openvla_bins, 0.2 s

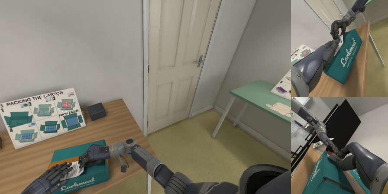R -300 327 595, -79 60 15, -55 -58 -60, 0, tips 15 43 122, 22 52 124, 6 52 123, -10 43 56, -22 42 51. L -389 412 545, 18 56 81, -45 78 -44, 29, tips 55 -104 74, 27 -143 97, 5 -153 102, -18 -145 97, -40 -123 85. Base. Head -20 36. Camera 736, 0 -81 -58

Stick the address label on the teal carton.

128 128 128 128 128 128 0 128 128 128 128 128 128 128 128 128 128 128 128 128 128 128 127 140 134 128 128 128 76 128 128 128 128 128 128 128 128 128 128 128 128 128 128 128 128 128 128 128 128
